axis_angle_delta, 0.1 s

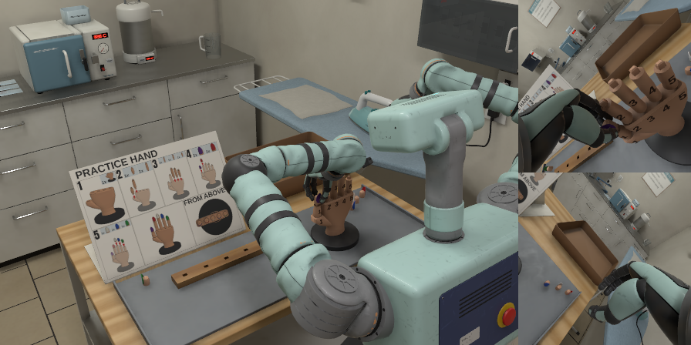R 516 -365 274, 0 0 -100, 100 9 0, 28, tips 13 19 104, 18 60 105, 3 60 105. L 496 -72 164, 3 0 -100, -99 -13 -3, 11, tips 13 -27 104, 17 -51 105, 3 -50 105. Base. Camera -397 649 881, 75 -45 -49, -53 -85 -3

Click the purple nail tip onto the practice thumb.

right position: 0.0 0.0 0.0; gripper: 2.8; thumb: 0.0 0.0 0.0; index: 0.0 0.0 0.0; middle: 0.0 0.1 0.0
left position: 0.0 0.0 -0.1; rotation: 0.33 0.94 -0.06 0.1; gripper: 0.0; thumb: 0.0 -1.3 -0.4; index: 0.0 1.0 -0.4; middle: 0.0 0.4 -0.2
base: 0.0 0.0 0.0
